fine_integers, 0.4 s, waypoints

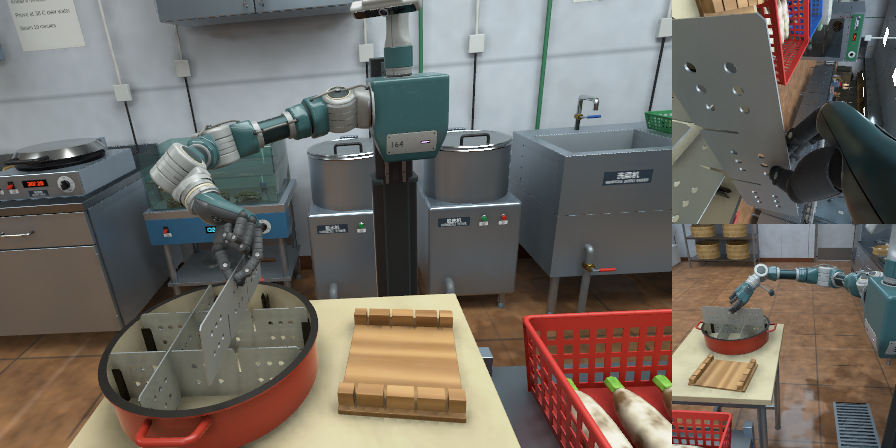R 641 -367 190, 73 -2 -68, 2 100 0, 0, tips 15 39 123, 24 51 126, 7 51 125, -10 42 56, -22 42 51. Camera 1217 -209 495, -93 0 -37, 4 100 -8
64084,-36708,19008,254,23186,-107,0,1523,3867,12350,2375,5053,12571,700,5085,12472,-1046,4231,5601,-2204,4182,5097

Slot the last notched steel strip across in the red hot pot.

64363,-36262,14383,61,23283,2,0,1423,5267,11850,2182,4199,12164,592,4447,12053,-1067,4254,5576,-2166,4180,5091
